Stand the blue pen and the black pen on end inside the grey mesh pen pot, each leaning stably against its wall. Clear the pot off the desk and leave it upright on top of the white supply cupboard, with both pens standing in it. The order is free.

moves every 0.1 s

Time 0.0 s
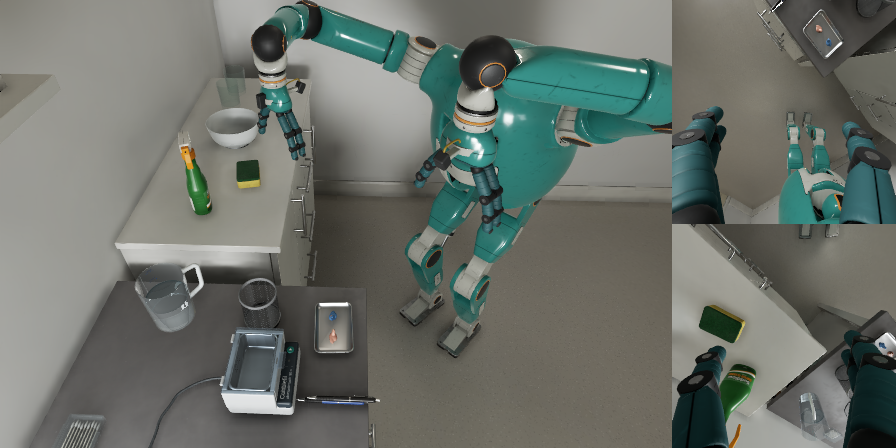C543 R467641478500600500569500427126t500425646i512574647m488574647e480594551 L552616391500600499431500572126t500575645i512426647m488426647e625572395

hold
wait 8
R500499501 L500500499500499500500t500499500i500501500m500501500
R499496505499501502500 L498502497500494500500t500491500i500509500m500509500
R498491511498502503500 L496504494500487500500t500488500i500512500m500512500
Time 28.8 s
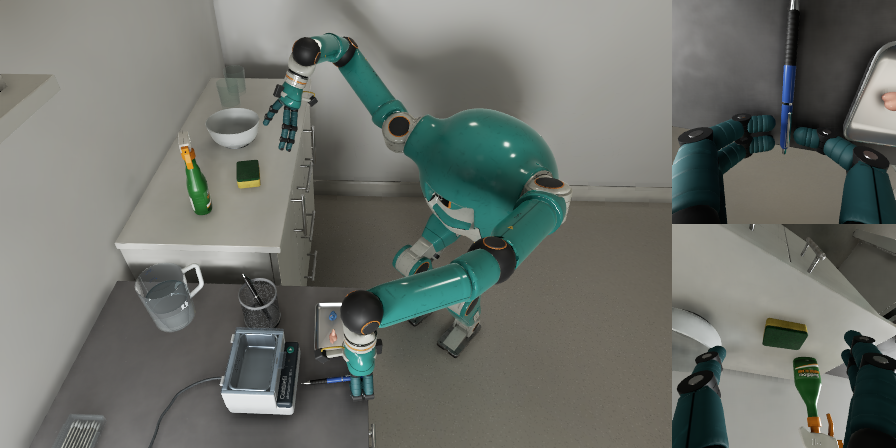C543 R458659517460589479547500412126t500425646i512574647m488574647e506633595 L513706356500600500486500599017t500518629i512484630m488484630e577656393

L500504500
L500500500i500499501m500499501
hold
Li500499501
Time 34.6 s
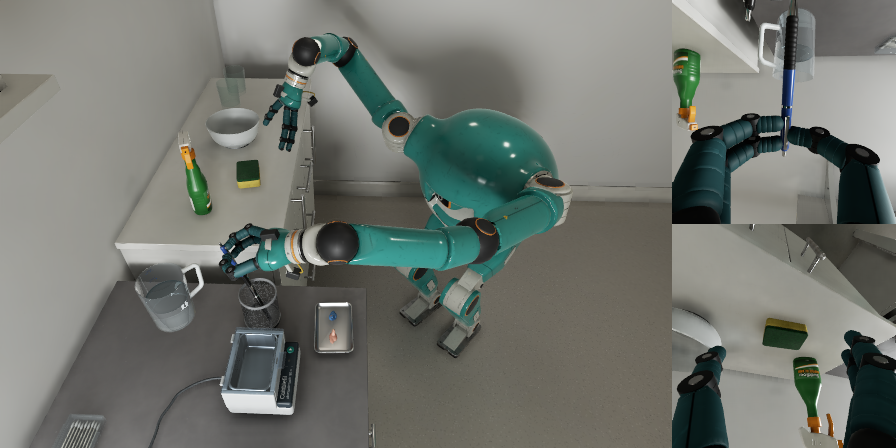C543 R458659517460589479547500412126t500425646i512574647m488574647e506633595 L449648389408534520479500402003t500512629i512492630m488492630e570651402

L500500500500500500500
hold
L501505500
L503513500
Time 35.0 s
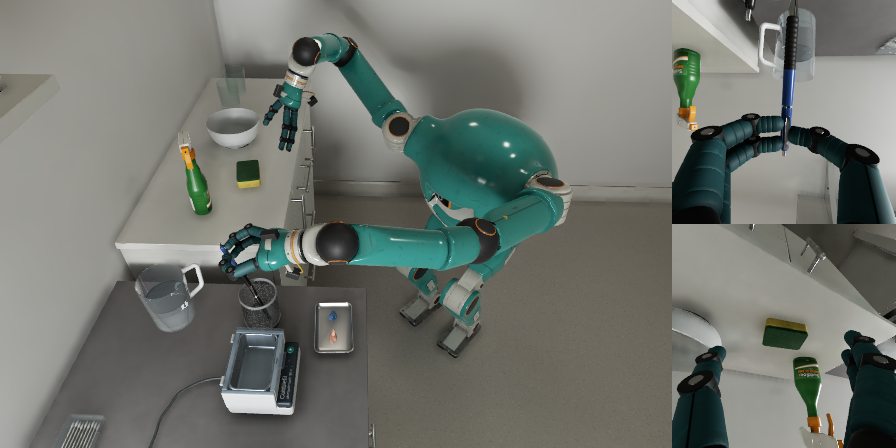C543 R458659517460589479547500412126t500425646i512574647m488574647e506633595 L449649389408534520479500402003t500512629i512492630m488492630e570651401

L505523499
L505530498
L505536498
L504540499
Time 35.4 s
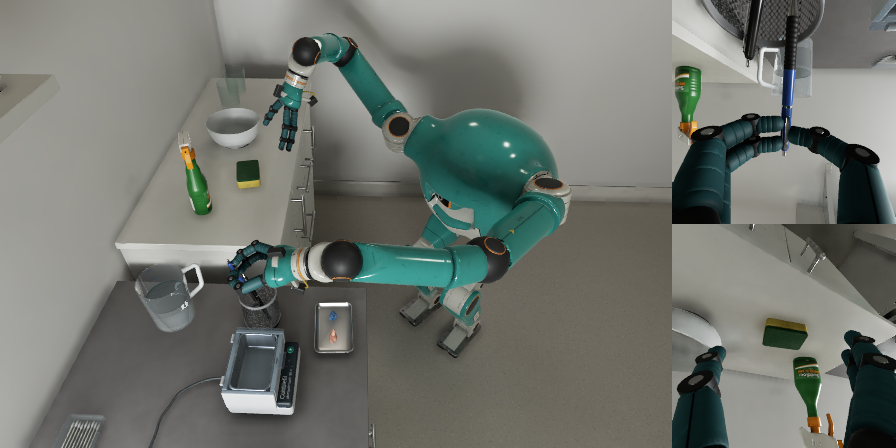C543 R458659517460589479547500412126t500425646i512574647m488574647e506633595 L451661389408534519479500402003t500512629i512492630m488492630e575658394

L504538499
L502529500
L501520500
L501513500
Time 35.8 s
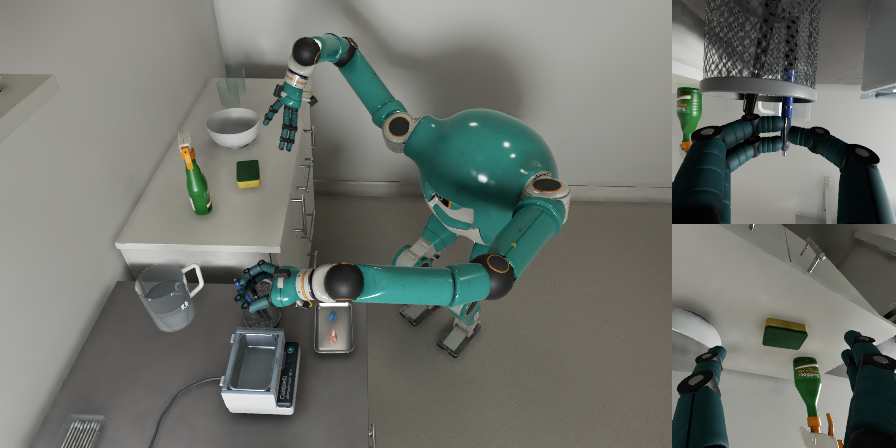C543 R458659517460589479547500412126t500425646i512574647m488574647e506633595 L452675389408534520479500402003t500512629i512492630m488492630e578666390

L501507499500499499500
hold
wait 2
Lt500493496i500506497m500506497
Lt500498499i500502499m500502499
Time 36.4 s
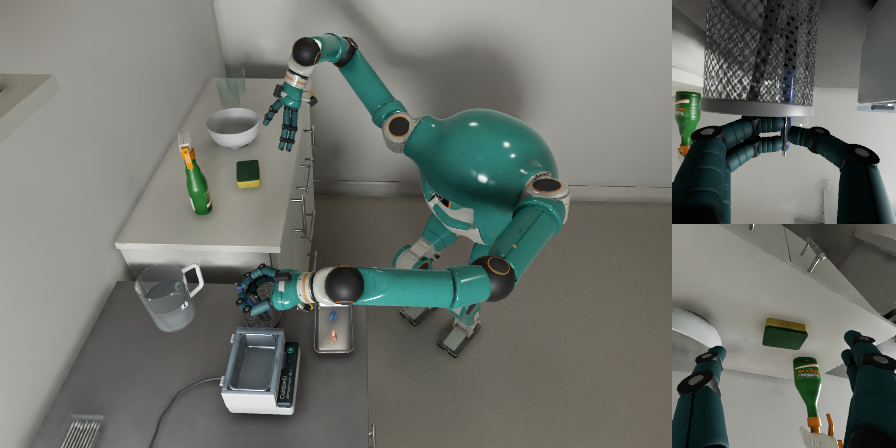C543 R458659517460589479547500412126t500425646i512574647m488574647e506633595 L452677388408535519480500402003t500512629i512492630m488492630e579666390

Lt500501500i500499500m500499500
L500499500t500502500i500498500m500498500
Lt500503500i500496500m500497500
L500499501t500504500i500495500m500495500
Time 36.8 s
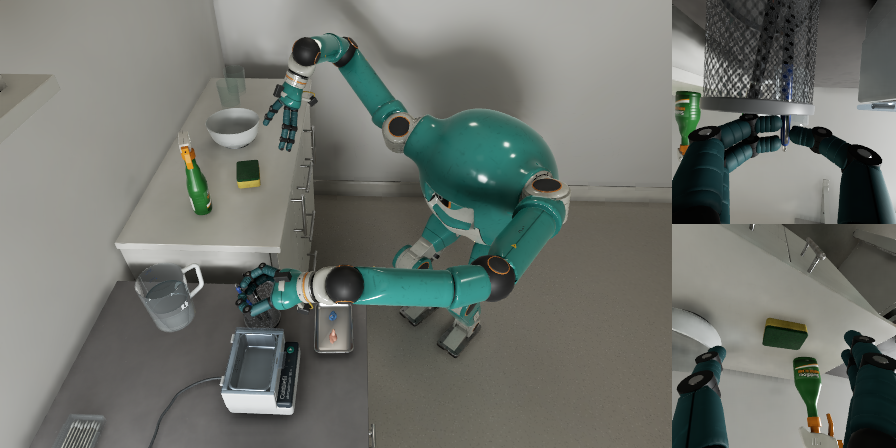C543 R458659517460589479547500412126t500425646i512574647m488574647e506633595 L452676388408535519480500402007t500514630i512489630m488490630e579666390

L500495501t500512501i500487500m500487500
L500490500t500518501i500480501m500483501
L502485500499499499500t500519506i500475512m500474512
L503482502499497497500t500525514i500477515m500476515
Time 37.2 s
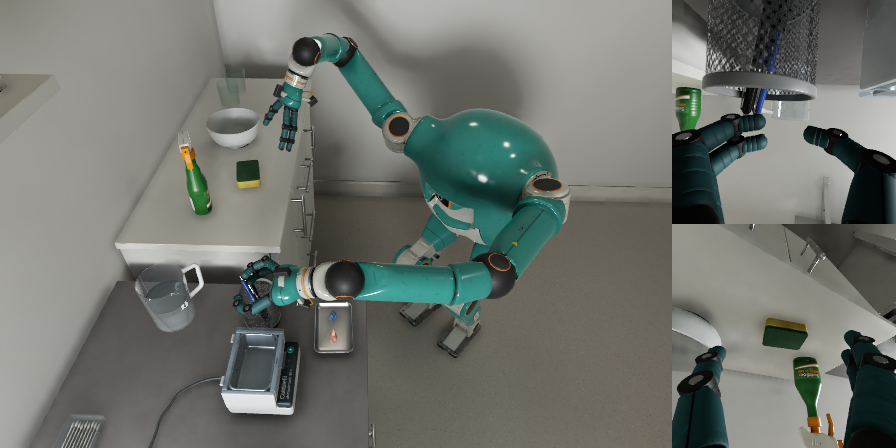C543 R458659517460589479547500412126t500425646i512574647m488574647e506633595 L453673389408536518481500402043t500531632i512470634m488471634e579663390

L506486504499494493500t500527513i500477512m500475512
L509494505498491490500i500480505m500480505
L510499505498490490500t500513502i500485502m500485502
L510501505499490490500i500490500m500490500
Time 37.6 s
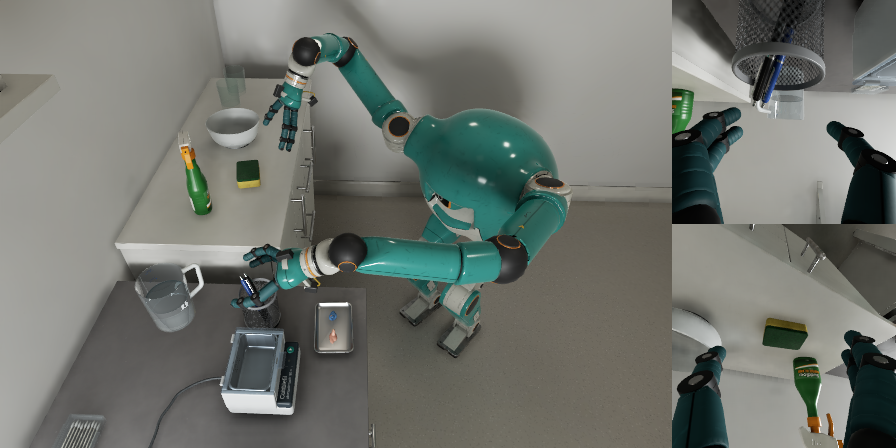C543 R458659517460589479547500412126t500425646i512574647m488574647e506633595 L456669390412547506492499400098t500558646i512443647m488443647e581651391

L509503505500492490500t500505500i500495500
L507504504500493491500
L504506503500495495500m500499500
L502506502500498498500
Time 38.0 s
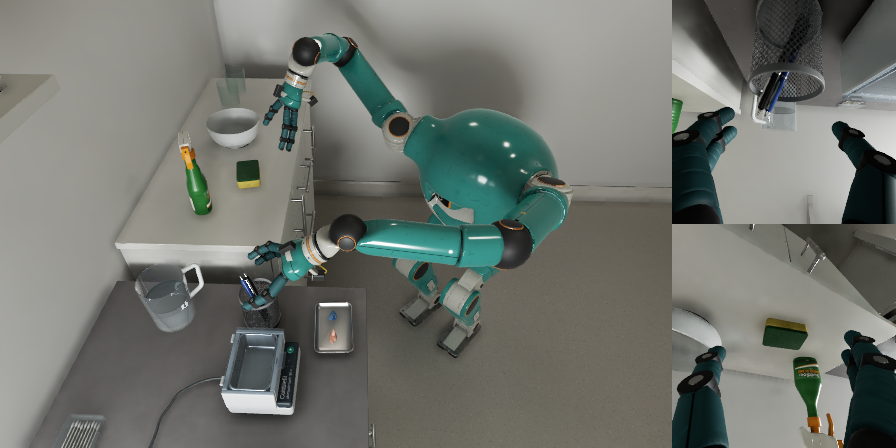C543 R458659517460589479547500412126t500425646i512574647m488574647e506633595 L459670392417556498502500400107t500563646i512438647m488439646e581644393

L501504500
L501502499500500499500
L500500500
hold
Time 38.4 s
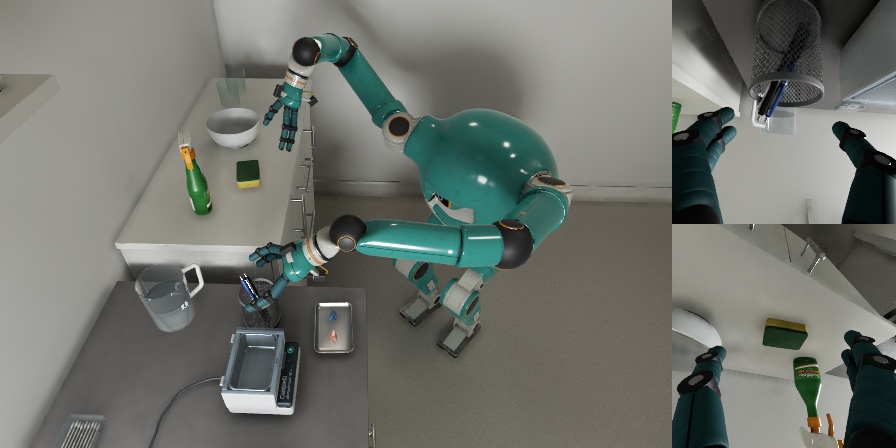C543 R458659517460589479547500412126t500425646i512574647m488574647e506633595 L459672392418557497504500400108t500564646i512438647m488438646e581644393

L500501500t500495500i500504500m500505500
L503510499t500495501i500503501m500503501
L505520499t500489501i500508501m500508501
L504527499t500499500i500501500m500501500
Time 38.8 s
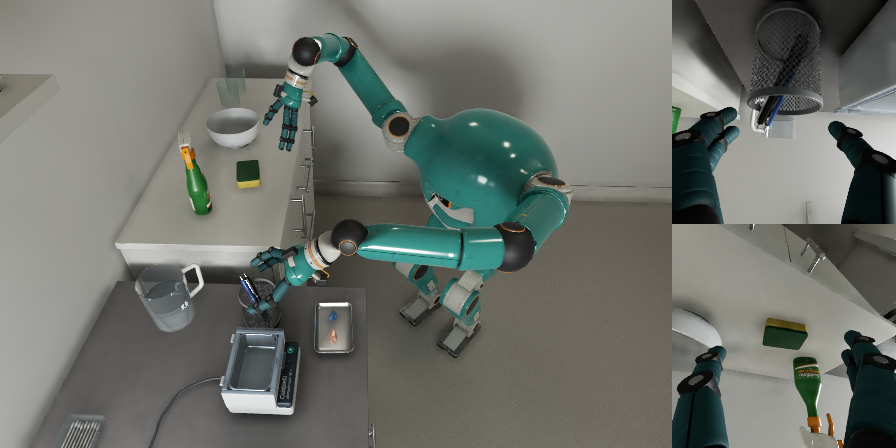C543 R458659517460589479547500412126t500425646i512574647m488574647e506633595 L460676392418557497503500400098t500558646i512442647m488442647e583646391

L501529499t500495501i500506501m500506501e502508496
L500525500t500503499i500500499m500500499e500506498
L500516501t500497500i500503500m500504500
L501509500t500489500i500509500m500509500
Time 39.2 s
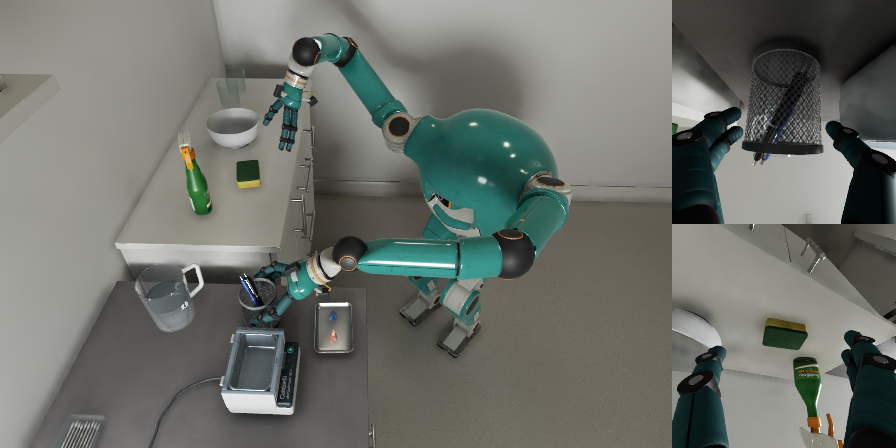C543 R458659517460589479547500412126t500425646i512574647m488574647e506633595 L461687392418557497503500400093t500556646i512445647m488446647e583649390

Lt500502500i500498500m500498500
Lt500505499
hold
Lt500497499i500503499m500503499
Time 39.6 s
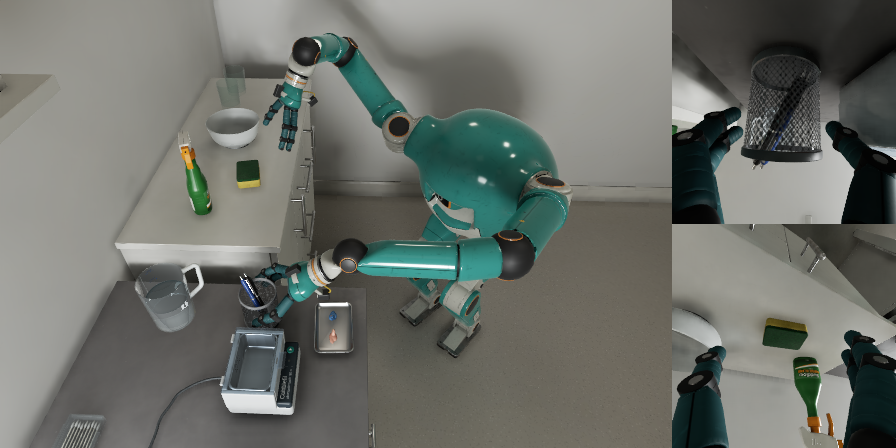C543 R458659517460589479547500412126t500425646i512574647m488574647e506633595 L461687391418557497503500400095t500557646i512445647m488445647e583649390

Lt500493500i500503500m500504500
Lt500493500i500504500m500504500
Lt500497500i500505500m500505500
hold
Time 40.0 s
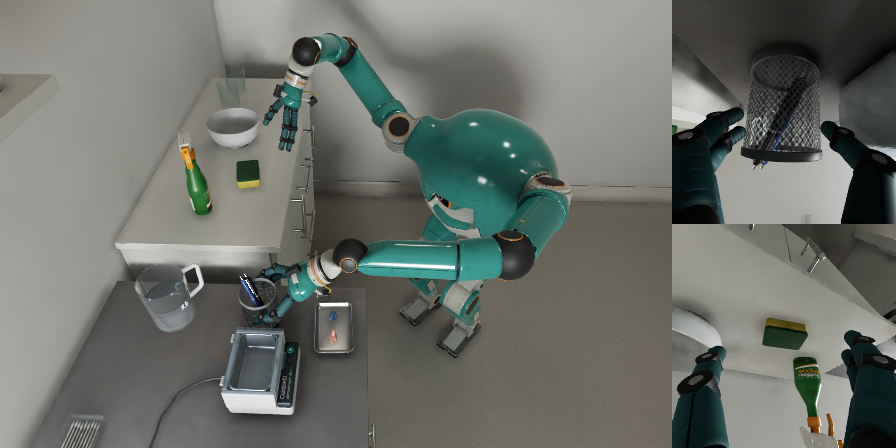C543 R458659517460589479547500412126t500425646i512574647m488574647e506633595 L461687391418557497503500400083t500550646i512449647m488450647e583649390

Li500504500m500505500
Lt500498500i500505500m500505499
Li500505499m500505498
Lt500497500i500505498m500499500
